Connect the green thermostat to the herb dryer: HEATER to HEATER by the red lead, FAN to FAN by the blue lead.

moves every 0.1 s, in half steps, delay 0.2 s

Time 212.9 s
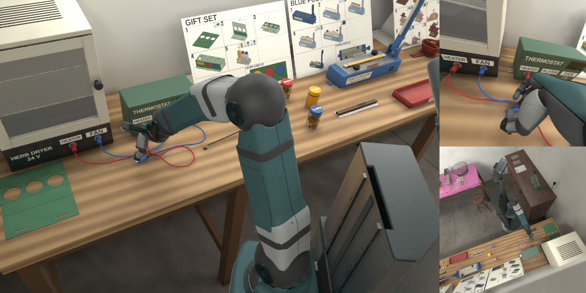C545 R452704443462591483488514598015t517526606i517568608m506544574e521596372

R514520503518470483500
R508518504511480488500
R502510503506490494500
R501502502
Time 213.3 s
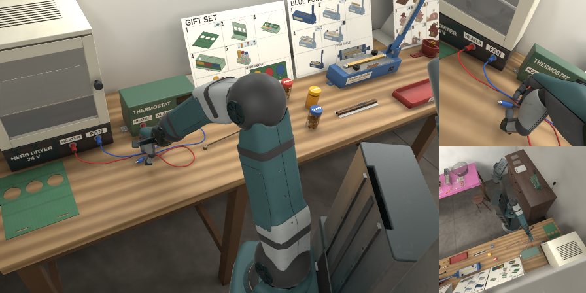C545 R457708443479597490464501593015t517526606i517568608m506544574e521596372

hold
R500500500500500500500
hold
R501504497
R499510496
R499514498
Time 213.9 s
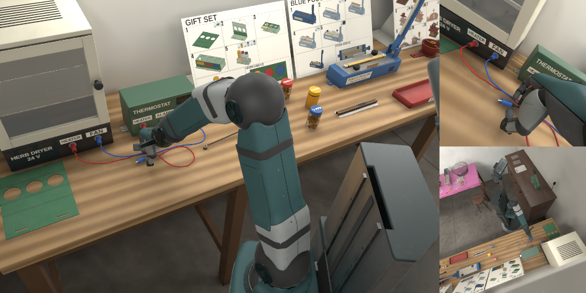C545 R457709444481598492461500592015t517526606i517568608m506544574e521597373

R500516500
R498514504
R496512508
R497510509
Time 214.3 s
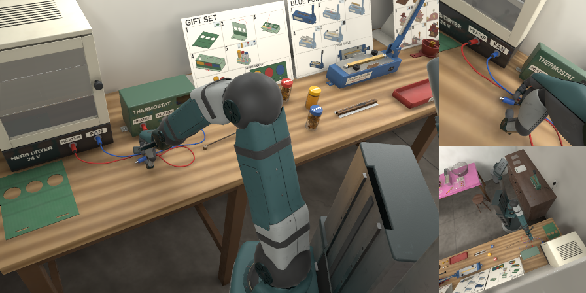C545 R457711443481598492461500592015t517526606i517568608m506544574e520597374

R497512509
R498514508
R497516507
R497512507
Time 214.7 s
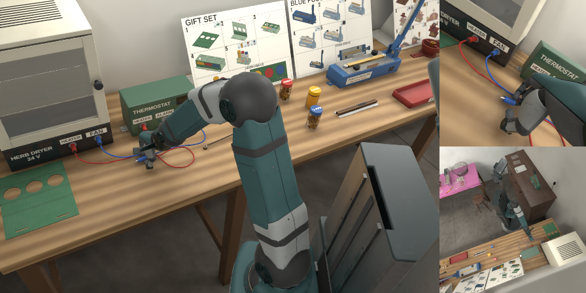C545 R456713445481598492461500592014t517526606i517567607m506544574e518599376

R497508507
R496508508500500500500
R496508508i499503503m499500501
Ri499505504
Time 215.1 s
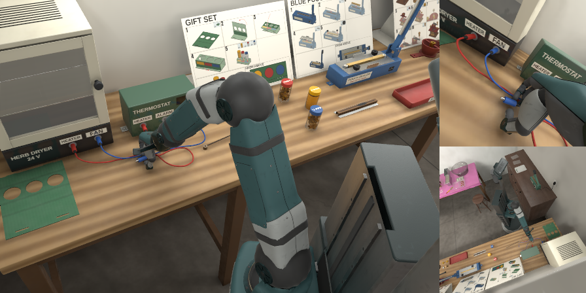C545 R456715446481598492461500592013t517526606i518566606m506544574e517600378

Ri499507504
Ri498508505
R497506502i498509505
Ri498510505
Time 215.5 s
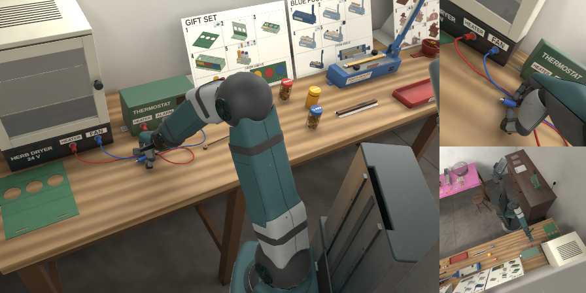C545 R456715447481598493461499592012t517526606i518563605m506543574e517600379

Ri497511505m501501501
Ri497512505
Rt500502500i498506505
Rt501505500i500498502
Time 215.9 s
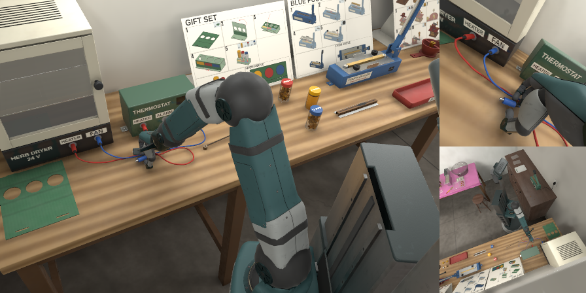C545 R456715447481598493461499592012t517526606i518564606m506543574e517600379

Ri500497501m499500500
R498510501t500504500i500496501
Rt500503500i500496501
R499508498
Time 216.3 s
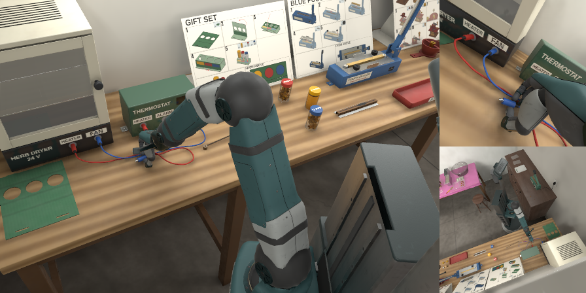C545 R455715448480598493461499592008t518530606i518562607m506544575e517600379

Rt500503500i500496501
Rt500500499i500500501
Rt501507496i501493497m501500498
Rt502514492i503487493m501500497
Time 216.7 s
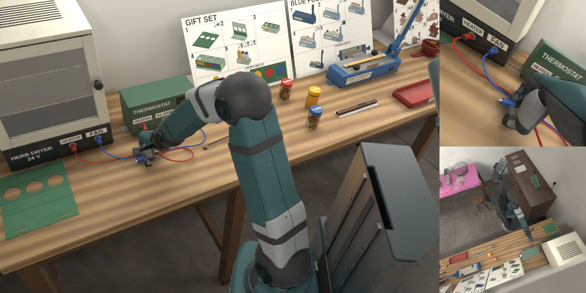C545 R455716448481598493461499592003t518533607i518559607m506543574e517601379

Rt502518490i503483490m500500497
Rm500500497
Rt501516491m500500497
Ri503483490m500500497
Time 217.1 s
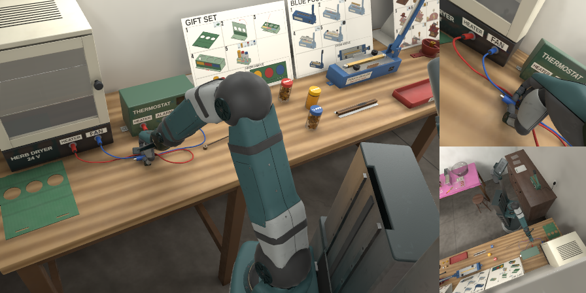C545 R455716448481598493461499592000t519536605i519557607m507543571e517601379

Rt501516491m500500497
Rm500500497
hold
Rt501517491i504482489m500500497
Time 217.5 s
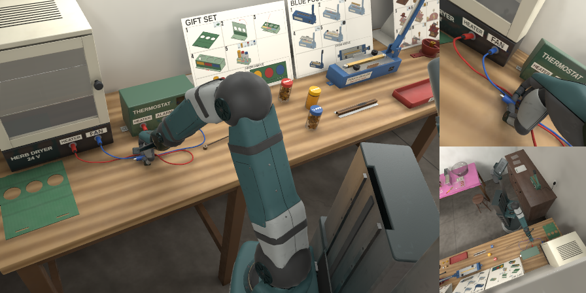C545 R455716448481598493461499592000t520536605i519557607m506543568e517601379

hold
hold
R501506497t500513493i503486491m500500501
Rt499505498i501495497m500500506
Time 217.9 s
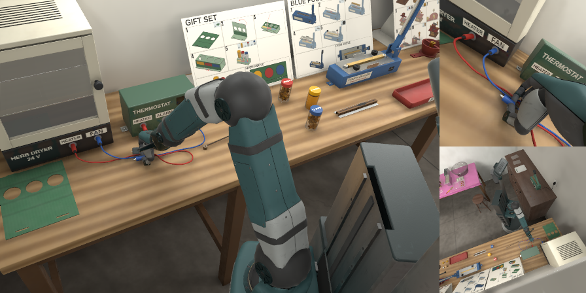C545 R455716448481598493461499592000t520536605i518557608m506543564e517601379

Rt498498501i500502500m500500509
R501506497497502499500t498497501i499503500m500500509
R500504500494510506500i499503500m500501506
R498504501495518513500t499499501i499503501
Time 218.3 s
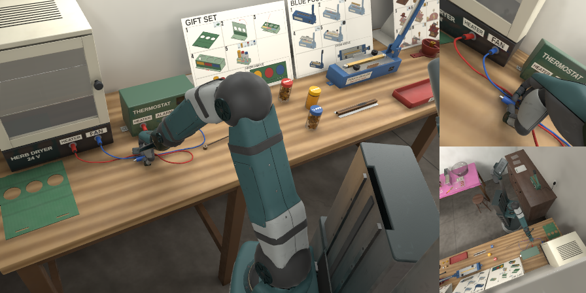C545 R455716447481598493461499592001t519535606i519558607m506543571e517601379

R498504501494528523500m500501502
R498504501492534532500i499503502
R496504501493536536500m499501501
R496504501494534538500
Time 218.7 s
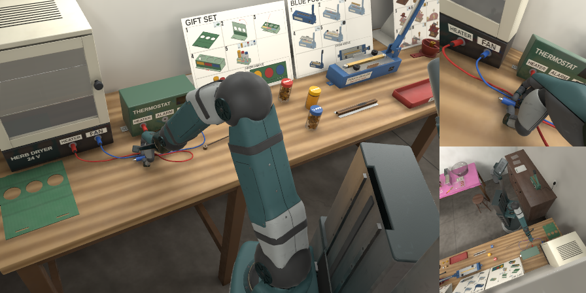C545 R454716448467594493476499597003t517533607i518560607m506543575e517601379

R497506502496528534500
R498506501499520527500
R497506499498512516500t500501499i499502502
Rm501500500
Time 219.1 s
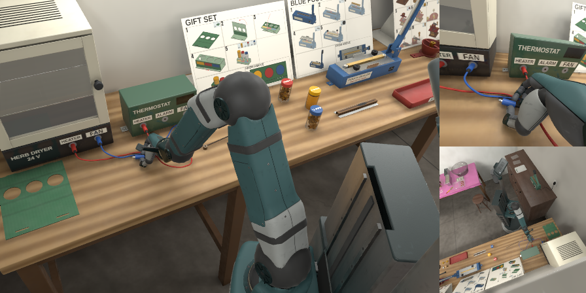C545 R453715448444583500498499600004t517533607i518560607m506544575e516601380

hold
Rm501500499
Rm500500499
Ri500497501
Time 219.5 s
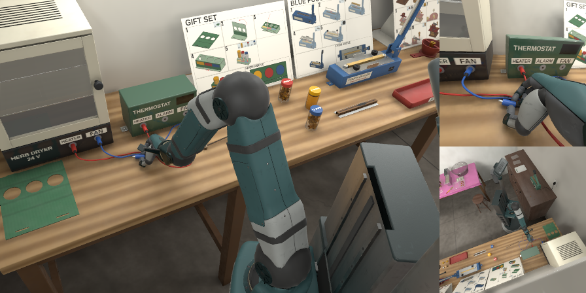C545 R453715448440580501502499600003t517533606i518560608m506544575e516602381

Rt500499500i500496500
Rt501503499i501498499
Rt502511495i502491495m500500497
Rt502518491i503486491
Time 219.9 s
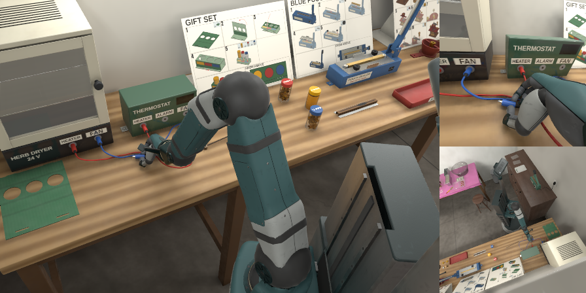C545 R453715449440580502502499600003t517533606i518558608m506544574e516602381

Rt502519489i503484490m500500497
R498504497m500500497
Rm500500497
Rt502518489m500500497
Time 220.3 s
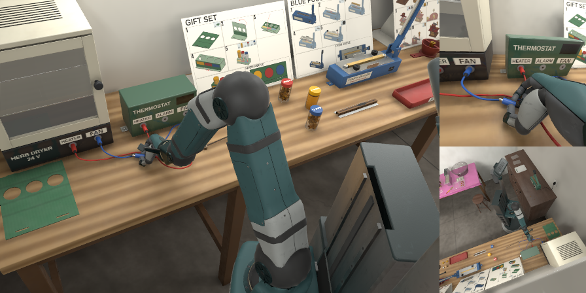C545 R453715449440580501502499600001t518535606i519557607m506545572e516602381

Rm500500497
hold
R499496498i504483489m500500497
R503484501498502501500
R516472506493510504500
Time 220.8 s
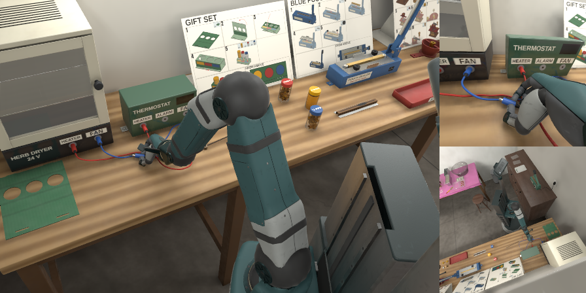C545 R453715449440580501502500600001t518536606i519558607m506546568e516602381

R532462512486520507500t501516491i503486491m500500497
R548462521476530511500t501512494i502489494
R561470529471540515500t500509496i501492496m500500497
R572478536469548518500
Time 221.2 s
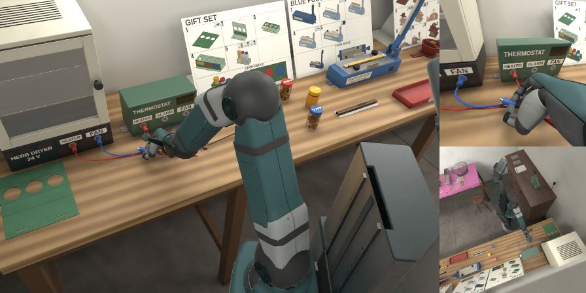C545 R457709450437578502512507599001t518536606i518557607m506545565e520599377

R578484541467554520500t501510495i502491495
R580490547465556519500t501512494i502489494
R580498550466558518500t501514492i503487493
R575502554469558518500t501515491i503486492
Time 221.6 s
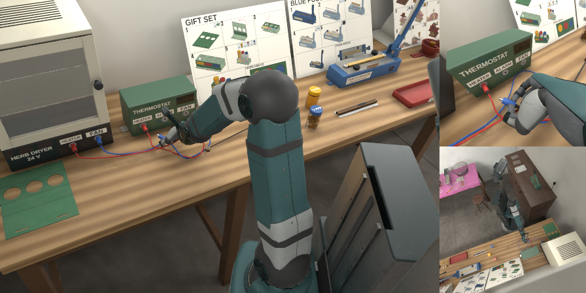C545 R472704458429570509543534584001t518536606i518557608m506545563e527596374

R570506557471558517500t502517490i504484490
R556508559474552515500t502519488i504483488
R542510556477544513500
R523508552484530508500
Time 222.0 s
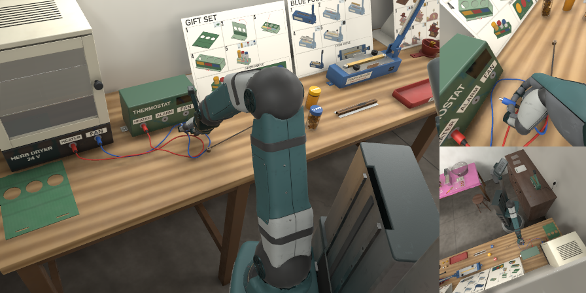C545 R486704470427564524566557549000t518536606i518557608m506545563e529597378

R507508543492518506500
R501506526
R501502509500502500500
Rt501516491i503485491
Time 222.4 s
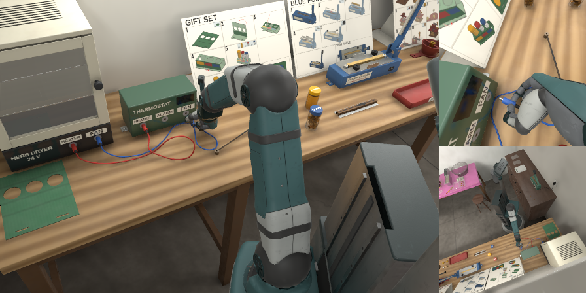C545 R489706481429562532570565529000t518536606i518557608m506545563e529601386

Rt501512494i503489494m500500499
Rt500509495i501491495
Ri500491495
hold
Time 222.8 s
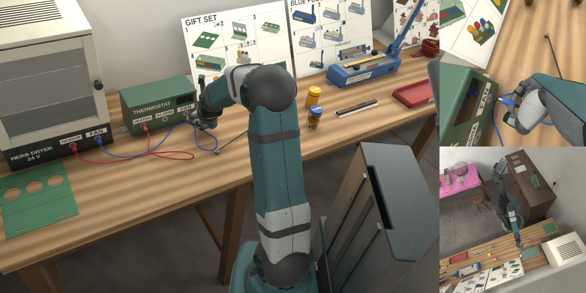C545 R489706481429562532570565529001t518536607i522557608m506545562e529601387

hold
hold
hold
R497500507499494496500t502510494m500500501
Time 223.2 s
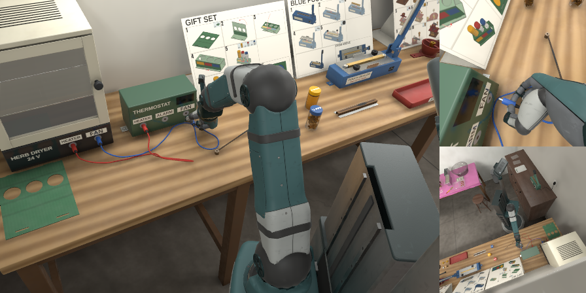C545 R489706481429562532570565529001t518536607i519557608m506545562e529601387

R495500513497488492500
R494500516496484491500
R493502514496484491500t501511494i502490494
R495502513498488494500
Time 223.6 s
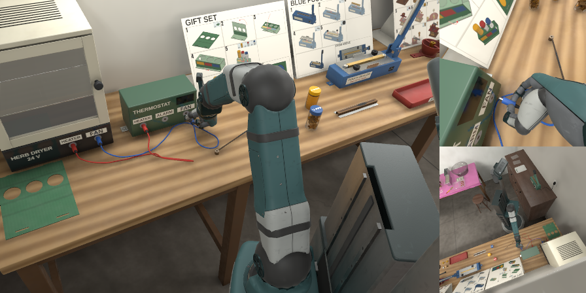C545 R488706483429565527571563532001t518536606i519557608m506545563e528602388

R495502513499492496500
R495500511t501512493i501489493
R494498509
R496498508t501513493i501488493
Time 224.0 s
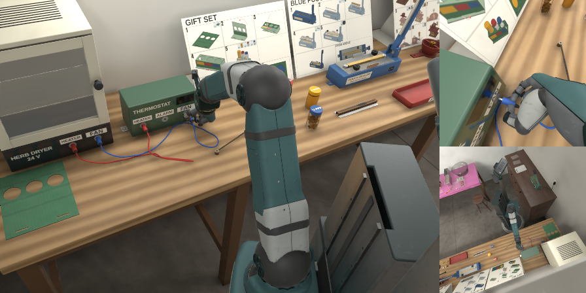C545 R487707485430569521571560537001t518536607i520558608m506545563e527604391

R496500508500500500500t502514492
R495500511t502515491i501486491
R493498512t503517490i501484490
Rt504518489i501482488
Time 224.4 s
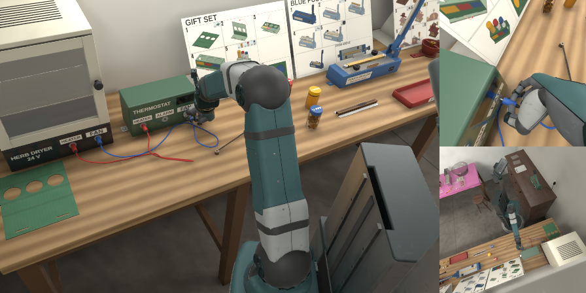C545 R487707486430569520571560537000t517536606i521558608m506545563e527605392

Rt506518489
hold
hold
hold
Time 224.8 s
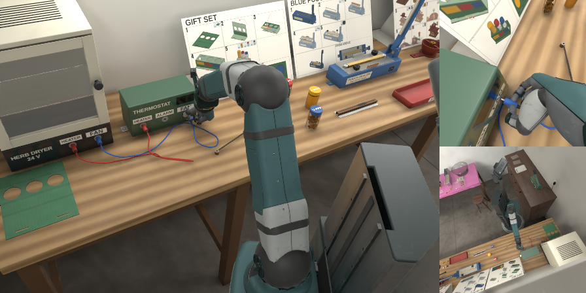C545 R486707487430569520571560537000t515537606i519557608m506545563e527606393

R499500503
R502500499
R503498493
R505500489
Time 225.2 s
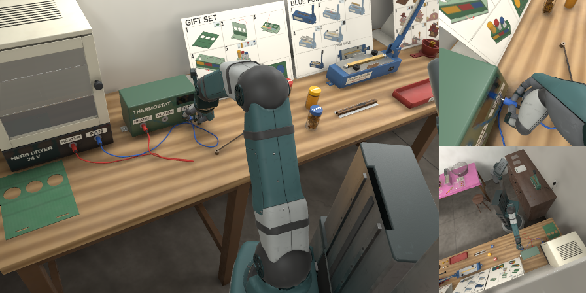C545 R486707487430569520570560537000t516536606i519557608m506545563e527605393

R507500486t503516491i502485491
R507500488
R504500492
hold
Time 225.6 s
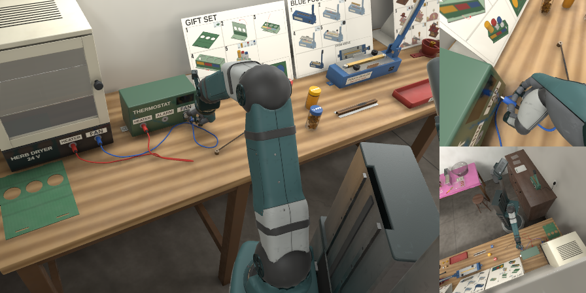C545 R487707484430569521571560537000t519536606i520557608m506545563e527604391

Ri501484490
hold
hold
hold
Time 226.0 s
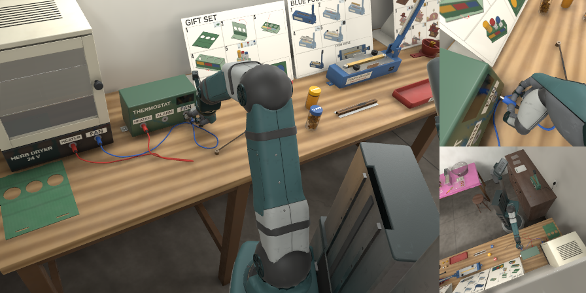C545 R488707484430569521571560537000t519536606i520557608m506545563e528604391

R499498503495496496500
R498498504490490492500
R498500504490488492500
R498498501490488492500
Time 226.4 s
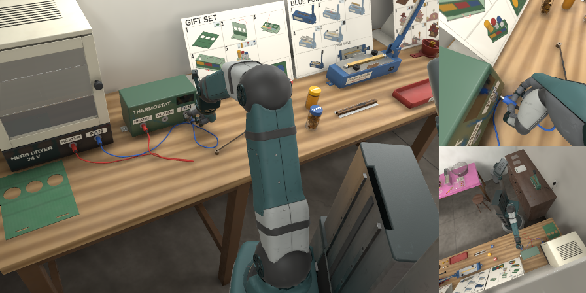C545 R488707484431571517571560537000t518536606i519557608m506545563e527604391

R498498501490486492500
R498498504490488492500
R496500505491490494500
R496500505495492496500
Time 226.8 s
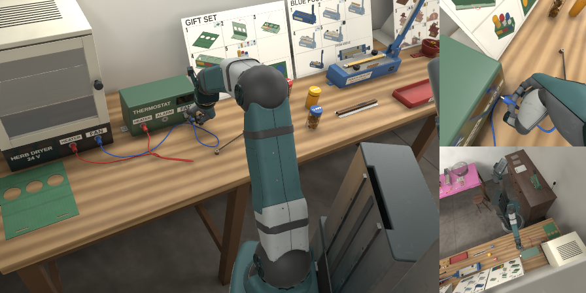C545 R488707484435576505571558540000t518536606i519557608m506545563e527606394

R496500508
R497498509
R496500508
R496500508
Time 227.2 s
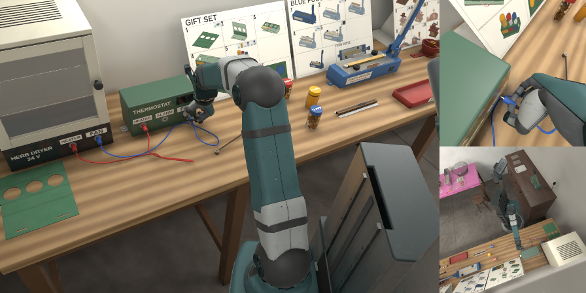C545 R487707485436577500570558541000t518536606i519557608m506545563e526608396

R496500508500500500500
R496500508t504518489i503482488
hold
hold
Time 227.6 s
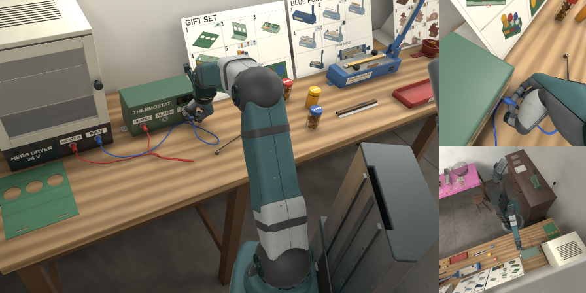C545 R486707486437577500571558541000t518536606i519557608m506545563e525609397

hold
R496498508
R493498512
R492498513500500500500
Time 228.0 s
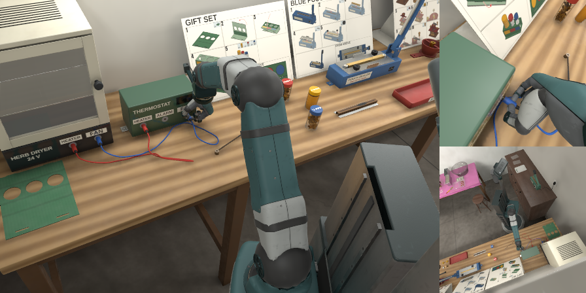C545 R486707487436577500571558541000t518536606i519557608m506545563e525609397

R488498515
R490496517
R490498514
R490498514
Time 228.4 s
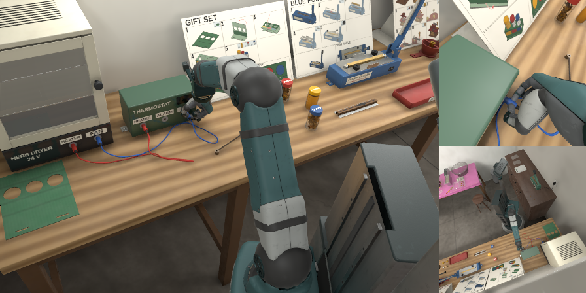C545 R485707488436577500571558540000t518537606i519557608m506545563e525610398

Rt503518489
hold
R492498510
R496498508
R498498504
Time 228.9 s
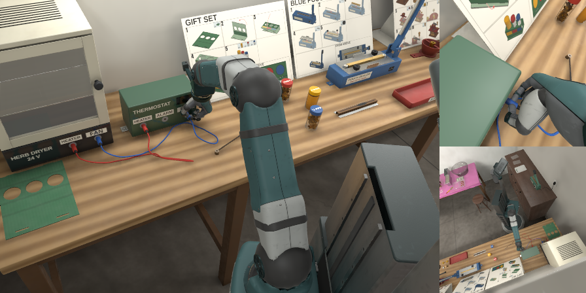C545 R485707488436577500571558540000t516537606i519558608m506545563e525611399

hold
hold
R497500499
R499500496
R501498494
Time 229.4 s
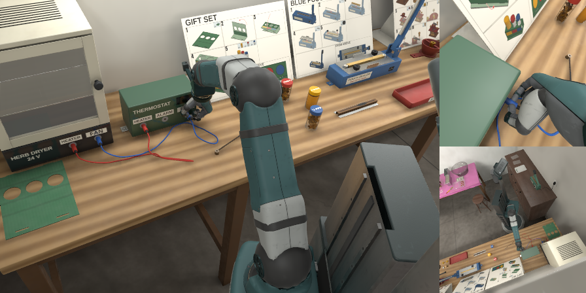C545 R485707488436577500571558540000t517537606i519558608m506545563e525610399

hold
hold
Rt501514492i502486491
R500500500t501505498i501495498
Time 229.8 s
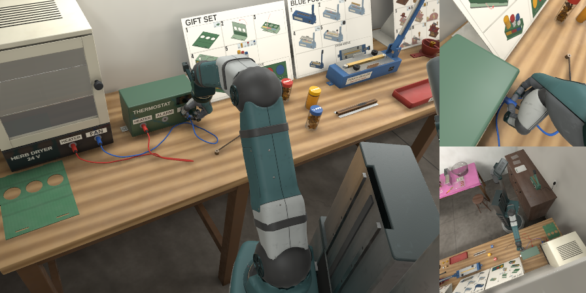C545 R485707488436577500571558540000t518537606i519558608m506545563e525610398

Rt500499500i499501500
R498498501t500496502i498503500
Rt500495501i499504499
Rt499490500i499510499m500499505
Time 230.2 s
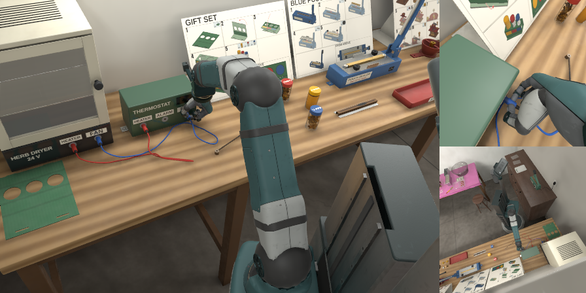C545 R485707488436577500571558541002t518536606i519559609m506545563e525610398

Rt499493499i498509498m500498507
Ri499505499m500498508
Ri499500500m500500506
R503496498m500500504
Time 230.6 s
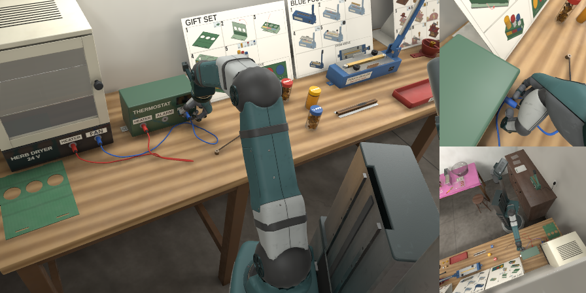C545 R485707488436577500570558541014t517527606i517569607m506544568e525610398

R509490496500502500500i500499500
R516482492
R521474488m500500501
R524460482501492497500
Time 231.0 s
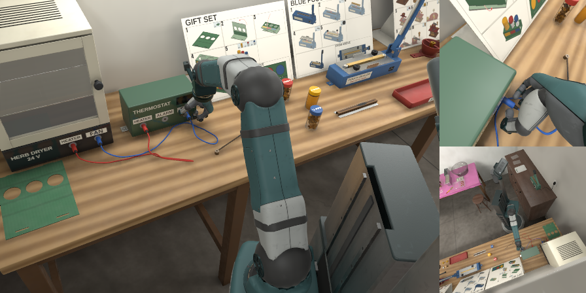C545 R486706487436577500571558540014t517526606i517568608m506543573e525609397

R523446473501480494500
R519428463502468492500
R512414461502458489500
R506414462502458489500
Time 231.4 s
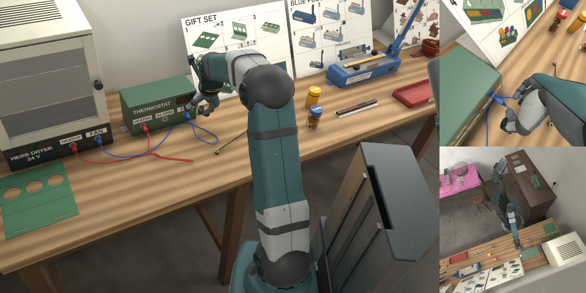C545 R491697483438579497569556545014t517526606i517568607m506543574e529604392

R504422466502464492500
R501438473500474493500
R501454480499482496500
R501478490501490497500
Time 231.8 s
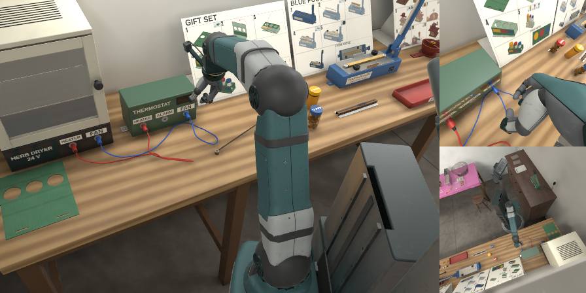C545 R494678474448583481556550566014t517526606i517568607m506543574e532598381

R501494497
hold
hold
hold
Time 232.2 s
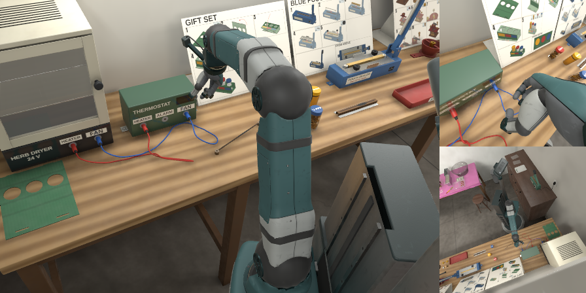C545 R494674472451584478553549570014t517526606i517568607m506543574e533596378

hold
hold
hold
hold
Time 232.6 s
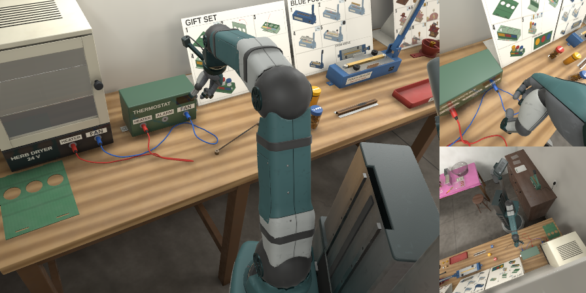C545 R494674472451584478553549570014t517526606i517568607m506543574e533596378

hold
hold
